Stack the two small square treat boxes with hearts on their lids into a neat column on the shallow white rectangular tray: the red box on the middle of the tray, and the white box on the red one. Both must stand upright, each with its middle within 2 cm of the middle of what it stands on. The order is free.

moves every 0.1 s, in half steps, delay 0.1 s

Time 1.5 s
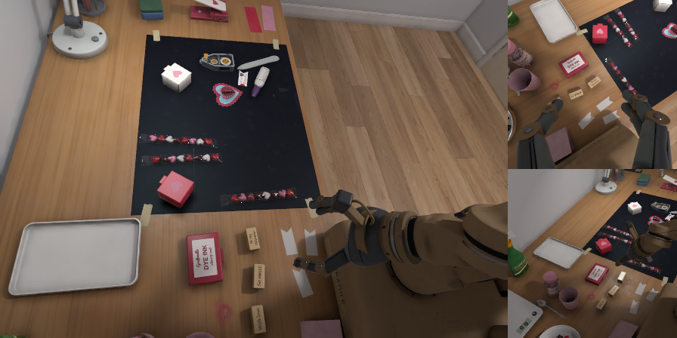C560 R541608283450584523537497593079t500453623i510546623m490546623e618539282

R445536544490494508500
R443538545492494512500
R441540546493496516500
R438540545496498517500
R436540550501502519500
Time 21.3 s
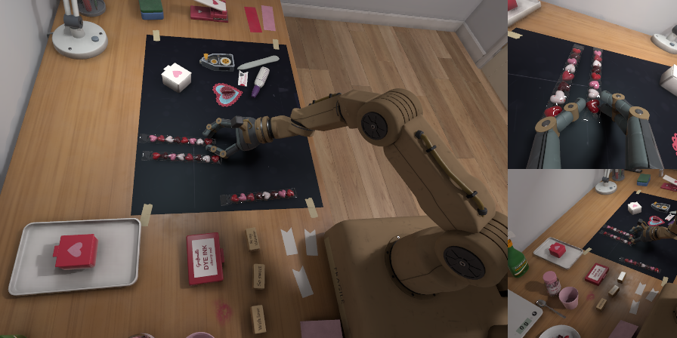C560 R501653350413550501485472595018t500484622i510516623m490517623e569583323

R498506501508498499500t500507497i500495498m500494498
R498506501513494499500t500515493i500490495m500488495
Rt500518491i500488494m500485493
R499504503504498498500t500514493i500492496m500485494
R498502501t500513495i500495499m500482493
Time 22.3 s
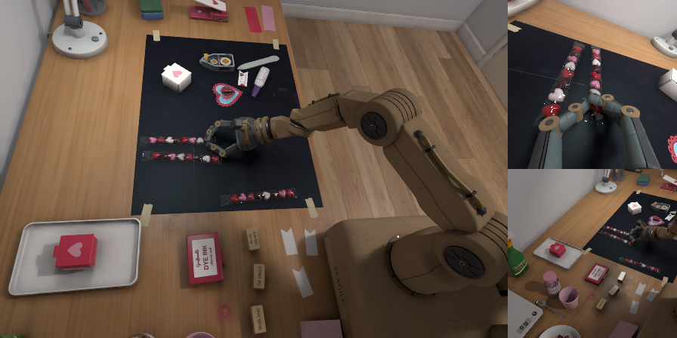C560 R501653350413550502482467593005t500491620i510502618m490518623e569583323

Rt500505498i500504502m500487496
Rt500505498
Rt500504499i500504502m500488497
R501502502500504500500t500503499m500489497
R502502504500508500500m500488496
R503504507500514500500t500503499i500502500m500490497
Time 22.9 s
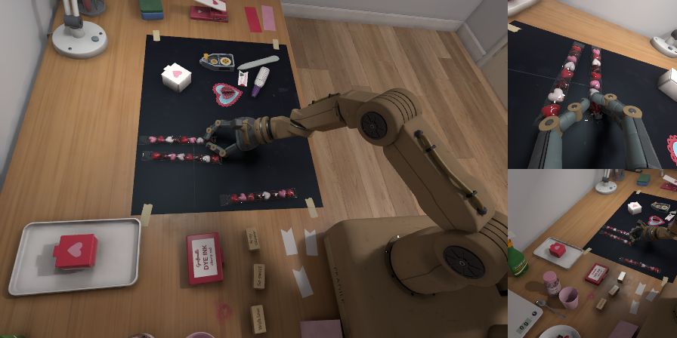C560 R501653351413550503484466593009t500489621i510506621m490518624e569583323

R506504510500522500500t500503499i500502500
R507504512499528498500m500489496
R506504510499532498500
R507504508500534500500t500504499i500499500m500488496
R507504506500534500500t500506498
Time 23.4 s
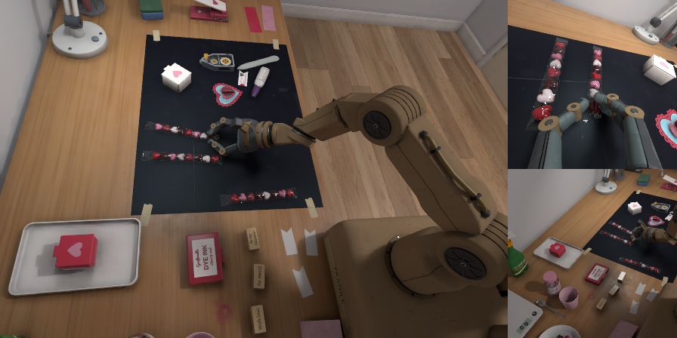C560 R503653353416550521504467594010t500488622i510509621m490517623e567579321

R507504506499534498500t500507498i500498500m500488496
R506504504499534498500
R504504505499534498500t500506498
R504504505499534498500t500505498m500490497
R503504503499534498500t500503499i500501500m500491497
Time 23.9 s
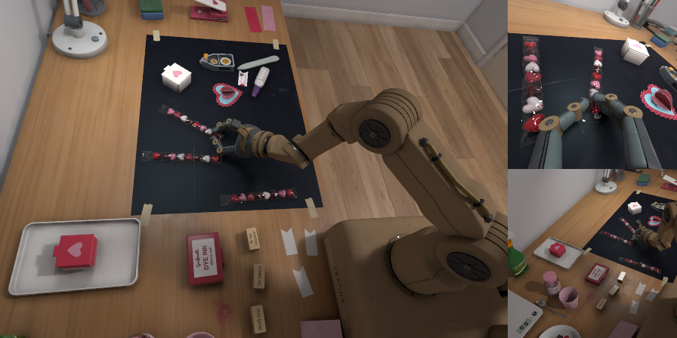C560 R505653355426550546533467589009t500488622i510507621m490516623e562576315

R502504504500534500500t500502499i500502500m500492497
R502504504500534500500i500503501m500492498
R500504504501534497500
R498504505501534497500t500504499i500500501m500490497
R495504504500534500500t500506498i500498499m500489496
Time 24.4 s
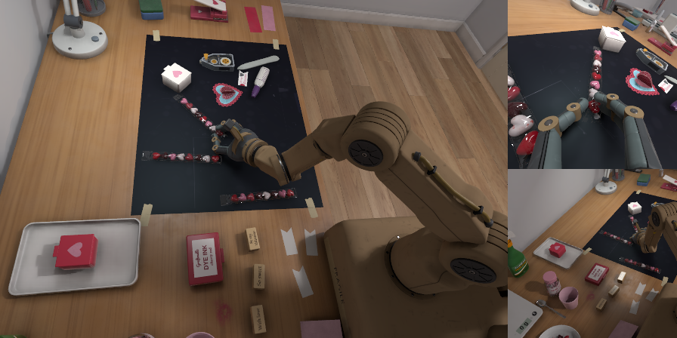C560 R506653357444550566558467574011t500488622i510509622m490516623e556577307

R493504505500534500500
R492504507500534500500m500490496
R490504508500532500500t500504499m500490497
R487504510499530498500
R482504514500528500500m500488496
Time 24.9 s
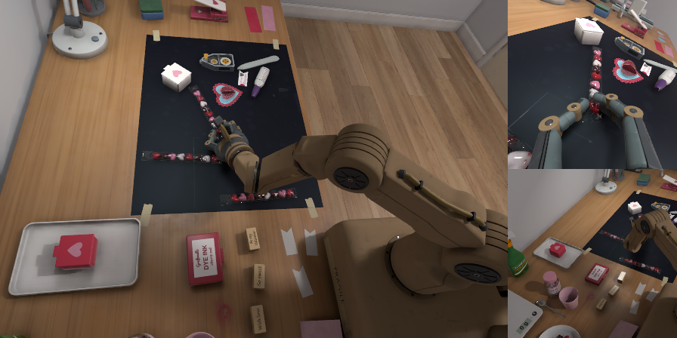C560 R505653359467549580578467553009t500489621i510507621m490517623e551581301

R480504515500526500500
R482504514498518501500t500503499i500501500m500490496
R485504511498512501500m500490497
R490504508i500501501
R493504505500502500500m500488496
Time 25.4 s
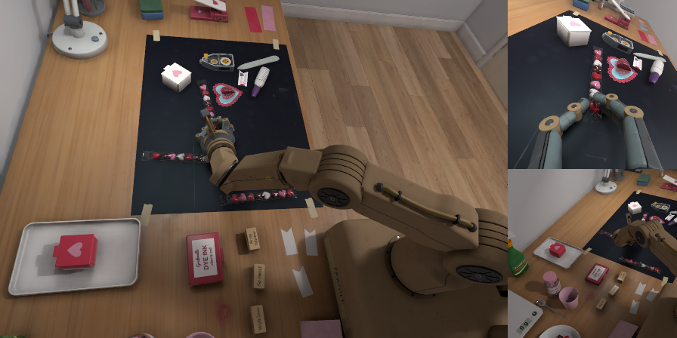C560 R501653362484550585587467536009t500489621i510508621m490517623e548591299

Ri500499500m500487495
Rt500503499m500488496
Rm500489497
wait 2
R496504506
R495504513500498500500
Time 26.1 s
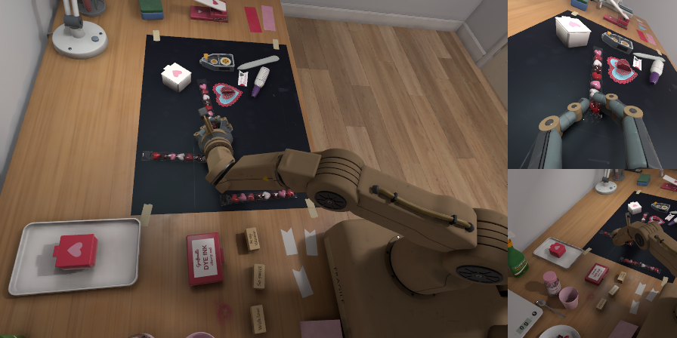C560 R500653362485550585588467535009t500489621i510507621m490517623e548593298

R492504523499494498500t500502500i500501501m500490497
R491504530499490498500
R488504535500488500500i500501500
R488504539500488500500
R490504543500488500500t500501500i500501500m500491498
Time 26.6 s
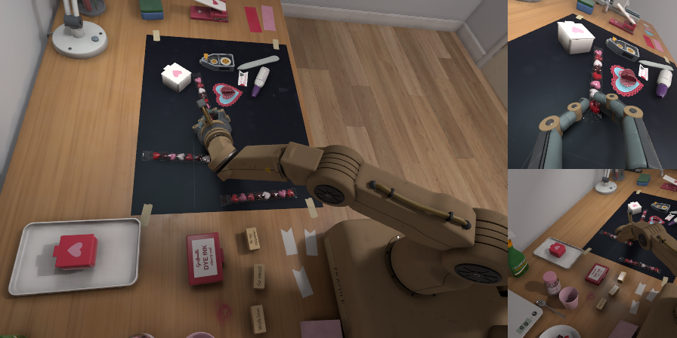C560 R498653369479550584585466541010t500489622i510508622m490517623e550595302

R490504543500486500500i500502501m500492498
R491504541500484500500
R492504540500482500500m500493498
R493504531500480500500t500501500i500501500
R496504521500478500500i500501500m500494498
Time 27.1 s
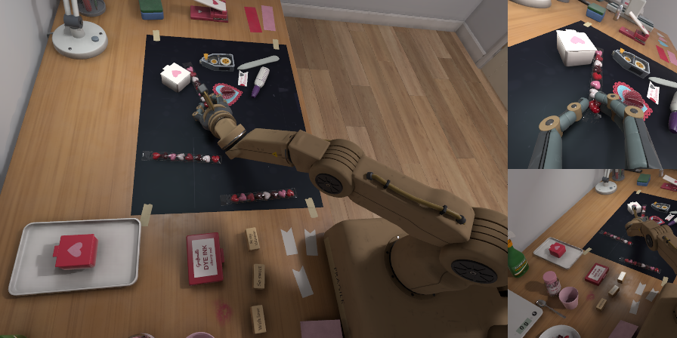C560 R496653379467550580578466553011t500488622i510510622m490517624e553600308

R498504512500478500500
R501504502500480500500t500500499i500501500
R501504497500482500500
R502504495499482498500t500501499
R502504495497482499500t500504499i500498499m500491497
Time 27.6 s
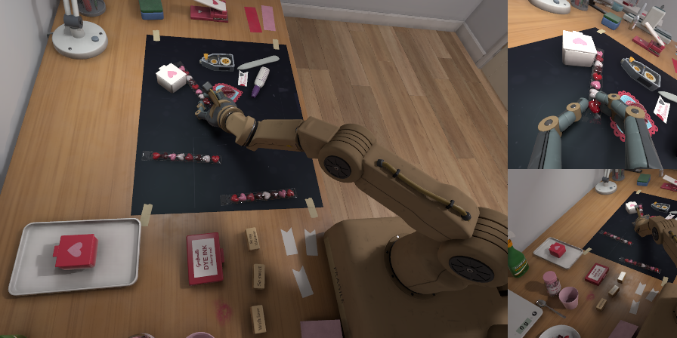C560 R495653381453549573567466566012t500488622i510511622m490517623e556595312

R504504494497484499500t500507497i500495498m500488496
R504504494500484500500t500510497i500494498m500486496
R504504494500482500500t500509497
R502504495497480499500t500508497
R503504497497480499500t500505498i500500501m500488496
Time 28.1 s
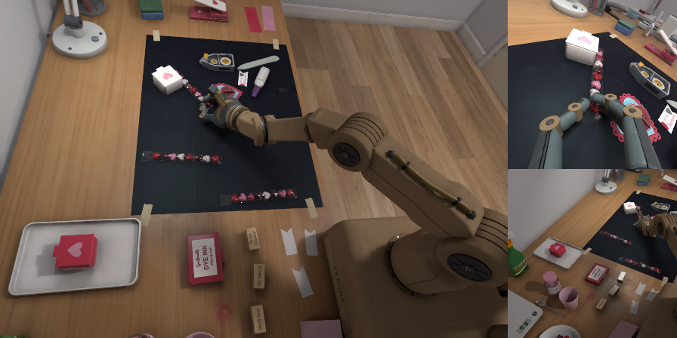C560 R496653379442549565556466576008t500490621i510506620m490517624e559591315

R503504497499480498500t500502499i500503501m500490497
R503504497500480500500t500501499i500504501m500491497
R505504496500478500500t500501500i500504501m500493498
R506504498497478499500t500501500i500504501
R506504498497478499500t500502499i500501500m500491497
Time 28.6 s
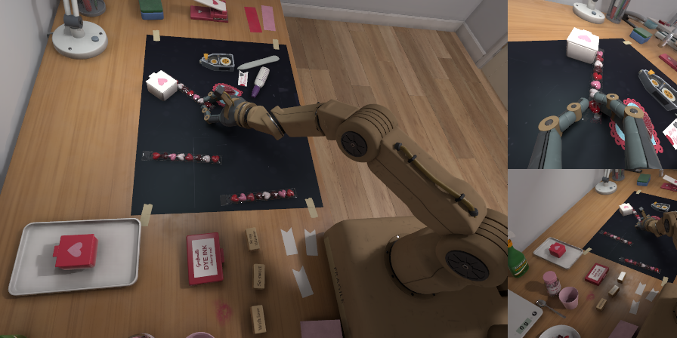C560 R497653378431549553541466585011t500488622i510509622m490517624e562589319

R505504496499478498500t500503499m500490497
R505504496500480500500
R505504496500484500500t500504499i500498500
R503504497499490498500m500490497
R501504497499494498500
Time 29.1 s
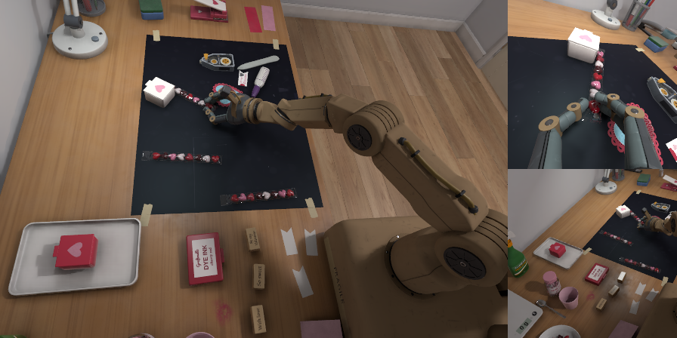C560 R498653377423549540526466591010t500488622i510509622m490516623e566590323

Rm500491497
Rt500502499i500501500m500492497
Ri500502501m500493498
Rt500501500i500503501
Rm500494498
R499504498499496498500i500501500m500493498
R502504499499494498500
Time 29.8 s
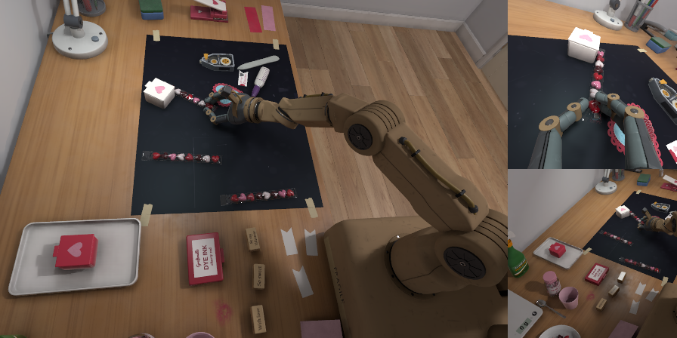C560 R498653377422550539524466591011t500488622i510510622m490517623e567590323

R502504499500488500500
R502504499500484500500m500494498
R504504498500480500500i500501500
R503504497499478498500t500501499
R504504494499478498500
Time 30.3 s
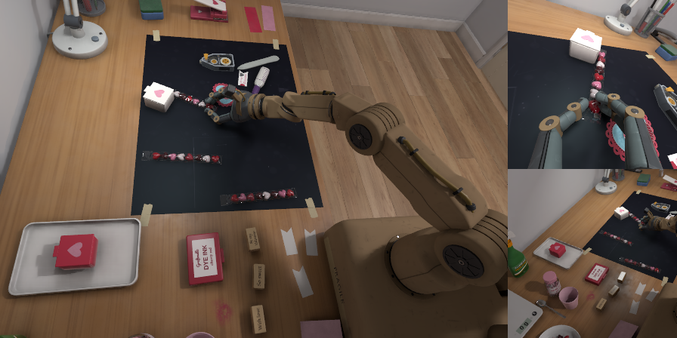C560 R499653377418549528511466593012t500488622i510511622m490517623e569593325

R504504488499478498500
R504504479499476498500t500503499i500498500m500491498
R503504471500478500500t500506498i500496499m500489497
R503504466t500507497i500495498m500488496
R503504464t500506498m500489497
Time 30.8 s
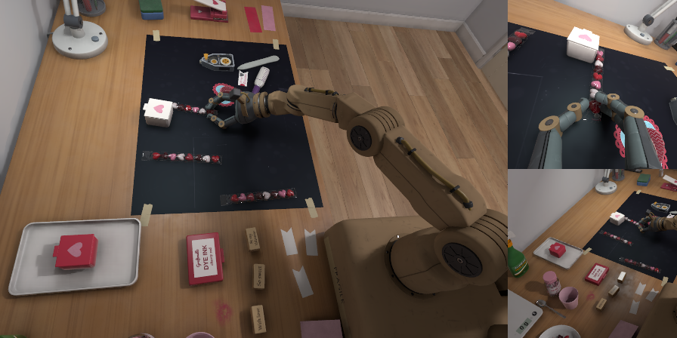C560 R500653372414550512493466594010t500489622i510509622m490517624e572597327

R500502463497506499500t500503499i500499500m500490497
R499502461497516499500i500501500
R500504463500520500500t500502499i500502501m500491497
R500504463499518498500t500502500
R498504464499518498500t500501500i500502501
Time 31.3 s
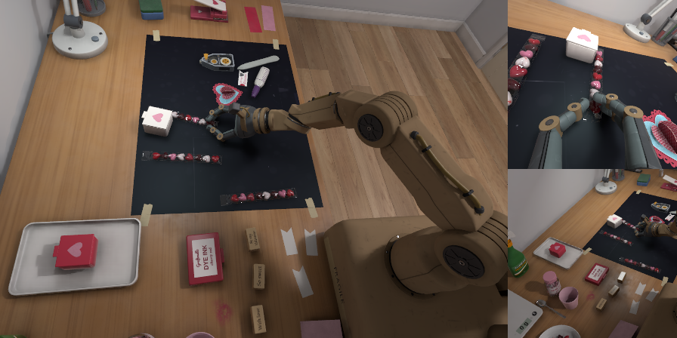C560 R501653363416549521504466594010t500489622i510508621m490517624e569585324

R496504465499520498500
R496504465499520498500m500492498
R497504467500518500500i500501500m500493498
R498504473500516500500i500501500
R497504477499514498500
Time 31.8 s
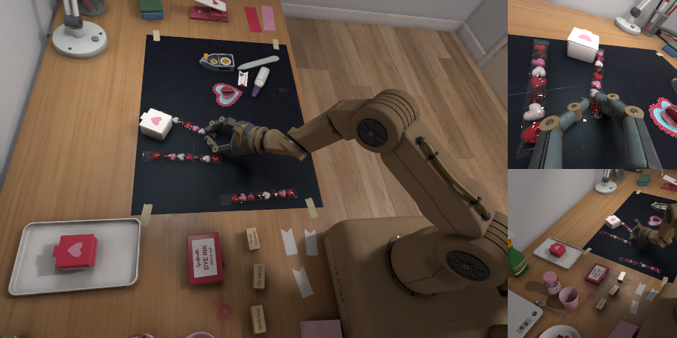C560 R501653354421549536521467592011t500489622i510510622m490517624e563578317

R498504484499508498500t500500499i500501500m500493498
R498504490499504498500
Rt500501500
Rt500503499i500498499m500489496
Rt500507498i500495498m500486495
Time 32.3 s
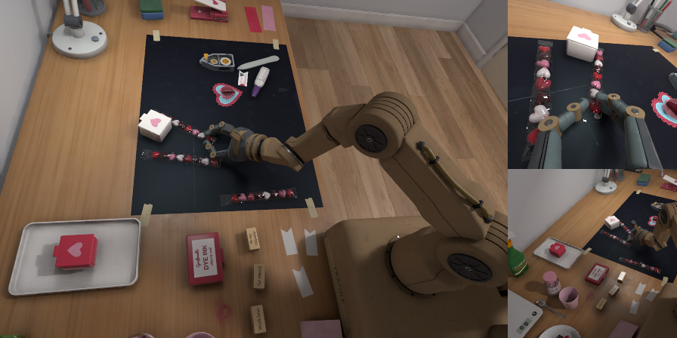C560 R500653351423550540526466591011t500488621i510510622m490517624e561577314

hold
R499504498t500506498i500497499
R504504498500502500500t500505498m500489496
R510504498t500504499i500501501m500489497
R523504497t500503499m500490497
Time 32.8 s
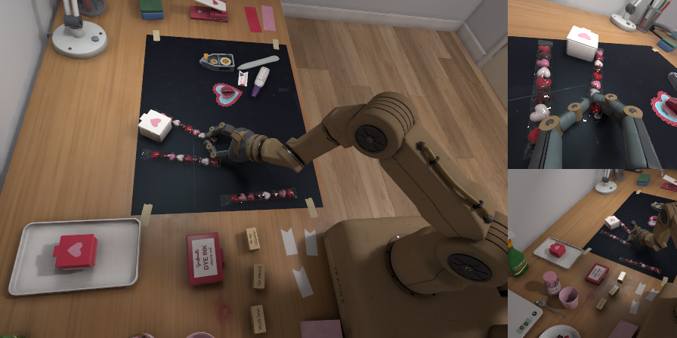C560 R501653351424550541527466590008t500489621i510506620m490517623e561577313

R533504497t500502499i500502501
R541504494t500502499m500491497
R543504493t500501500i500502501
R543504493499496498500m500492498
R543504493499492498500t500502499m500490497
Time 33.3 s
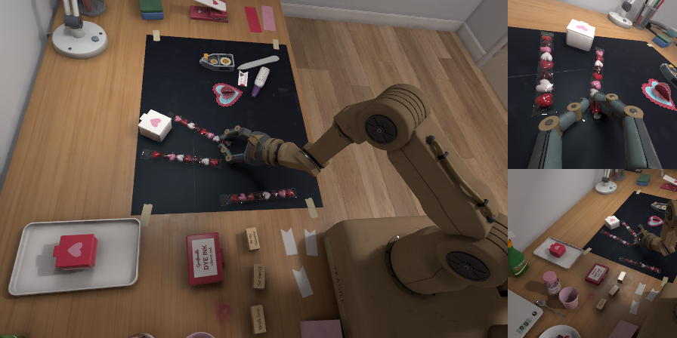C560 R511653350423549541527466590010t500488622i510508622m490517623e564574316

R540504492497486499500m500491497
R532504493497478499500t500502499i500501500m500492498
R523504497500474500500
R514504498500472500500t500503499i500500499m500490497
R508504499499472498500t500504499
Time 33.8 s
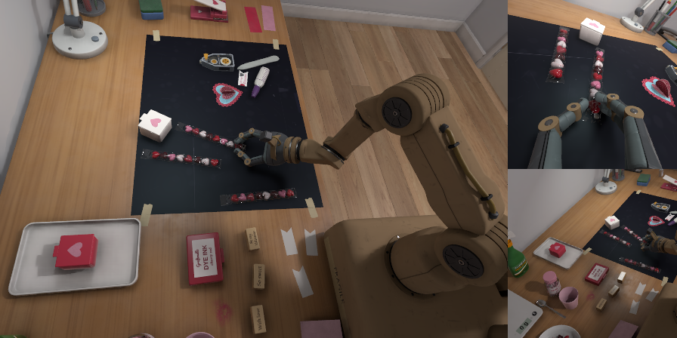C560 R519653348417549527510466594011t500488622i510509622m490517623e572573322

R504504498499474498500i500499500
R497504499499474498500t500505499i500499500m500489496
R491504499499472498500
R480504499499474498500t500504499m500490497
R469504498500478500500t500502499m500491497
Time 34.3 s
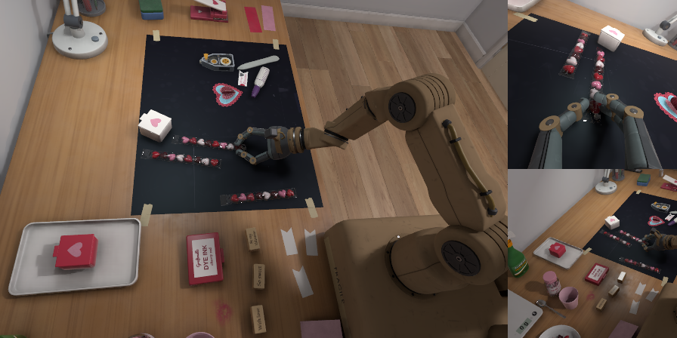C560 R519653348414550505486466593010t500489622i510508621m490516623e577576326

R461504494500486500500i500501500m500492497
R461504494500492500500t500501500m500493498
R465504495m500492498
R472504496t500503499i500499500m500489497
R480504498t500504499
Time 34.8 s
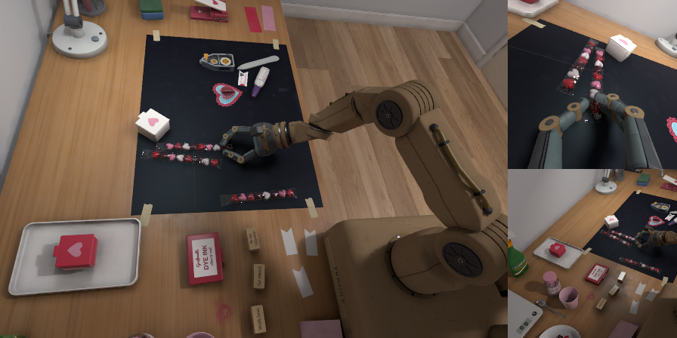C560 R510653347413550497478466591010t500488622i510509621m490517623e574579325

R487504499m500490497
Rt500503499m500491497
Ri500501500
Rt500502499
Rm500492498
R497504499499500498500t500501500m500494499
R497502499t500501500m500498500
Rt500499500m500501500
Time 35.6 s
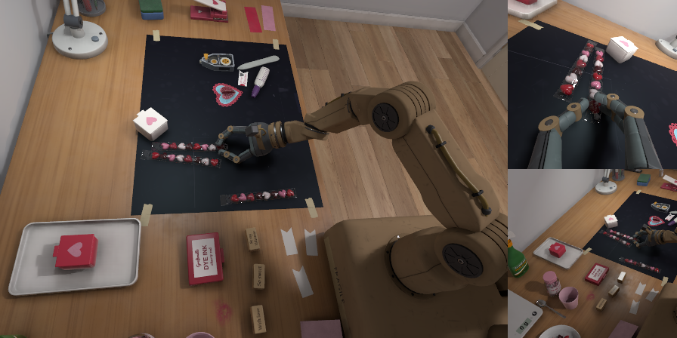C560 R509653347413550497478466592010t500488622i510509621m490517623e572580324

Rt500499500i500501500
R497500499t500498500i500502500m500502499
R497496499t500497500i500503500m500502499
R496490500500502500500t500492501i500507501m500506500
R491478499496508500500t500487500i500514501m500510500
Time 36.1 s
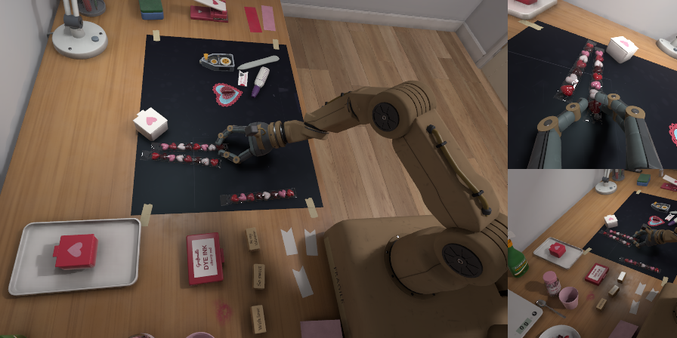C560 R508653346414550497478467592014t500486622i510510621m490519623e572579324

R485468500493516499500t500483500i500518501m500515500
R475464502491526499500t500481500i500521501m500517500
R466464501487532501500t500481500i500521501m500519500
R461466501486534502500t500482500i500520500m500517500
R458470504486536502500i500513500m500510500
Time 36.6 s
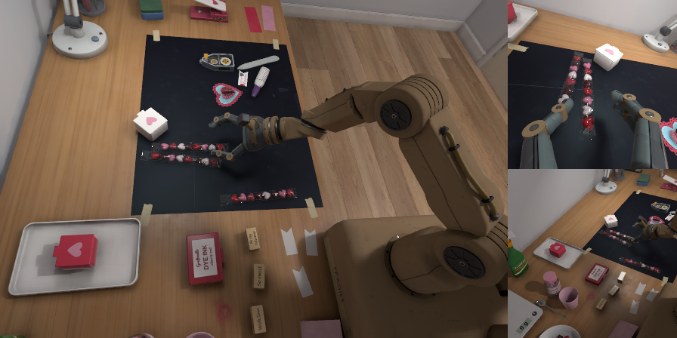C560 R503645347414551510495474596057t500464622i510533623m490538623e569571319

R454474504488536503500m500504500
R451478503488536503500
R451482503486536503500
R451484503487534505500
R452488504490532506500
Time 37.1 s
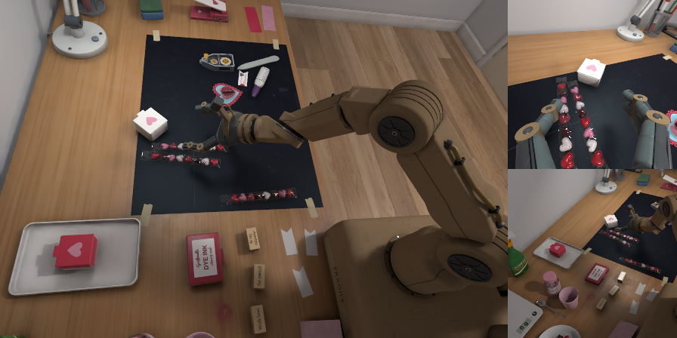C560 R491638348420552531529487595080t500452622i510546623m490547624e562567309

R454494504491530506500
R462498502491528504500
R468500502493522503500
R476500504495518504500
R481504501497514503500
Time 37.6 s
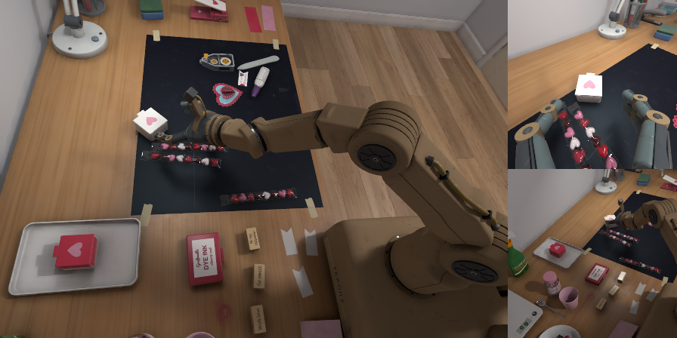C560 R480636349429552547553497585080t500452622i510546623m490547624e556572303

R486504502496510502500
R489502500498506501500
R496502502498504501500
hold
R498500501
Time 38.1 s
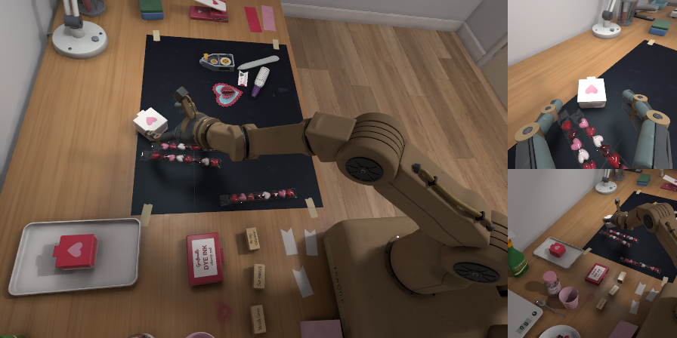C560 R476637349432552551560500580080t500452622i510546623m490547624e553575301

R498500501
hold
hold
R494512507503500503500t500507500i500496500m500496500
R486528512505500507500
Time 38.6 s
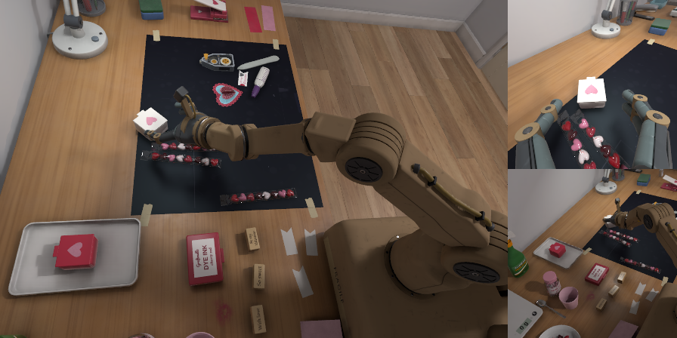C560 R476637350432552551560500580080t500452622i510546623m490547624e553575302

R477544518506500509500t500505500i500496500
R474552521507500508500i500496500m500496500
R477550518505500507500i500496500m500496500
R482540514t500501500i500496500m500496500
R489526509t500502500i500496500m500496500
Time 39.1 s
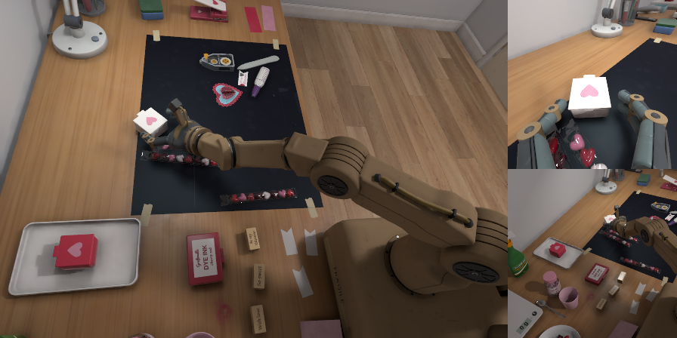C560 R470649354429545554560500580069t500458622i510540623m490541623e551592304

R493514505t500503500i500495500m500496500
Rt500503500m500496500
Rt500503500i500495500m500496500
Rt500503500i500495500m500495500
Rt500503500i500495500m500495500
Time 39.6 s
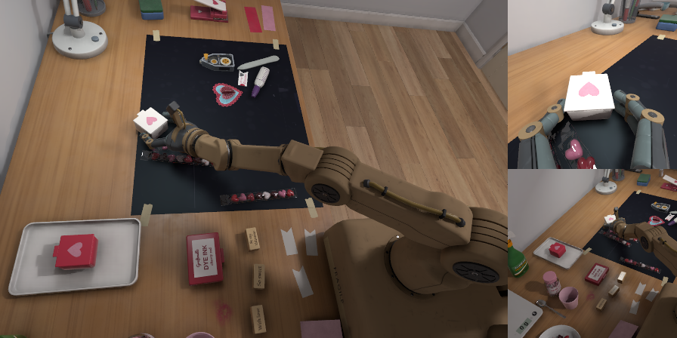C560 R469651355429545554560500580060t500461622i510534623m490536623e551599304

Rt500503500i500495500m500495500
Rt500504500i500495500m500495500
Rt500499500i500500499m500495500
Ri500501500m500499500
Rt500506499i500496499m500497499
Rt500513499i500491499m500493499
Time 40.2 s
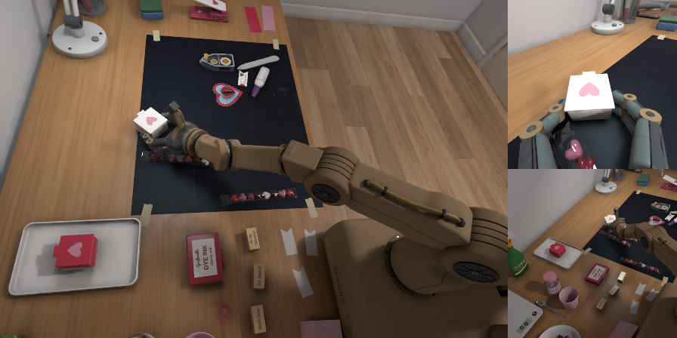C560 R469651355429545554560500580055t500462622i510531623m490531624e551599304

Rt500517498i500488498m500490498
R500494500m500489498
R499488498t500515498i500487498m500488498
R501476493500496500500
R502464484500490500500
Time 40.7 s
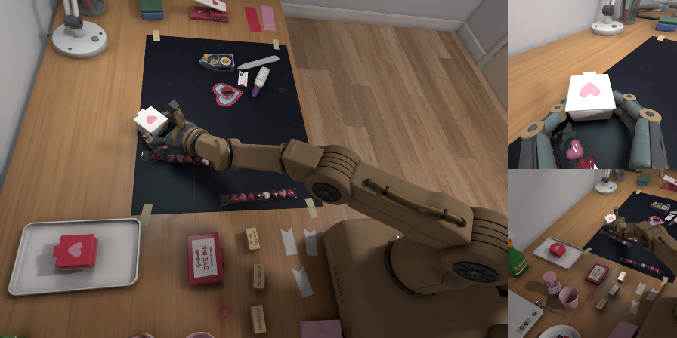C560 R469650355429545554560500580051t500465622i510530623m490530623e551598304

R502454469500486500500
R504450451500480500500
R507452426500474500500
R508458408500470500500
R508466397500468500500
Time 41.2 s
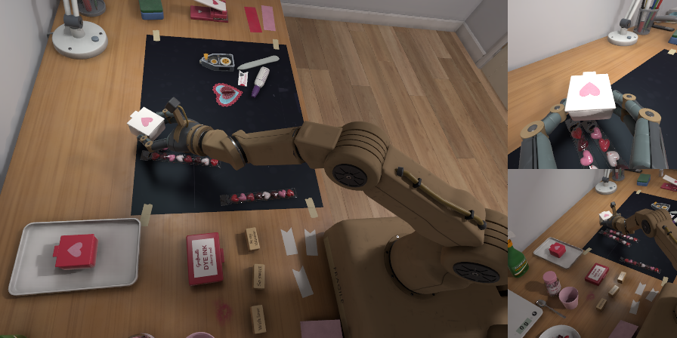C560 R470638343421545542547500588051t500465622i510530623m490530623e552579302

R509476395499466498500
R508484393499466498500
R508490393498466501500
R508494393498466501500
R508500393500468500500
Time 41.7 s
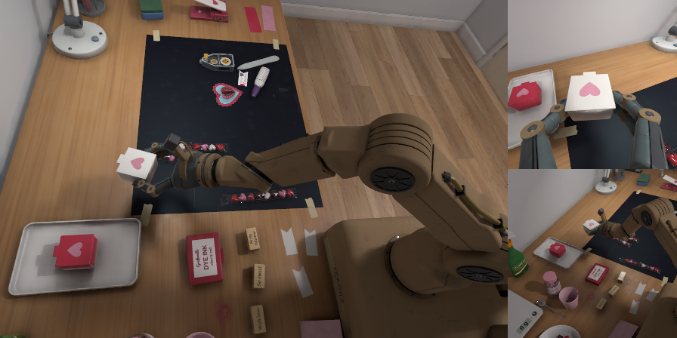C560 R473632314412545517519500598051t500465622i510530623m490530623e555566294

R507504400500470500500
R505506412499472498500
R504508431499478498500
R504508451498484501500
R501506471498490501500
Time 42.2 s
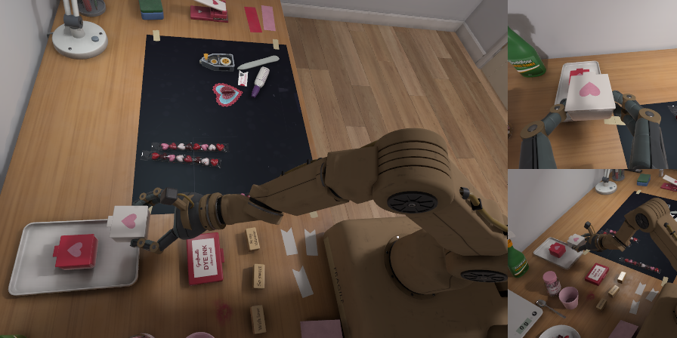C560 R474633289411545495494499600051t500465622i510530623m490530623e555563286

R501502487500494500500
hold
hold
hold
hold
hold
